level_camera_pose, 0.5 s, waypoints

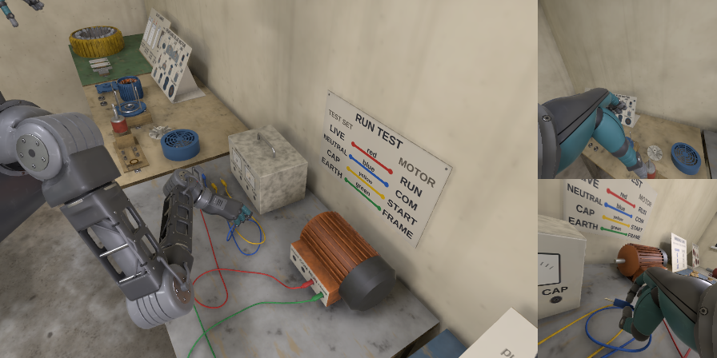R -85 765 703, 33 92 20, 89 -23 -39, 1, tips 18 36 106, 20 58 108, 7 45 63, -10 43 55. L -751 279 1121, 51 86 7, -24 22 -95, 96, tips 15 12 123, 21 -106 124, 4 -106 125, -13 -107 122. Base. Camera 840, 0 65 76, 100 0 0
R479691426533592520589477461001t500500500i500500500m500500500r500500500 L312570530551586507476522405096t500500500i500500500m500500500r500500500 B500500500

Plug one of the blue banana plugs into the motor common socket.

R490693398543590507572470437000t501504498i500496498r500499501
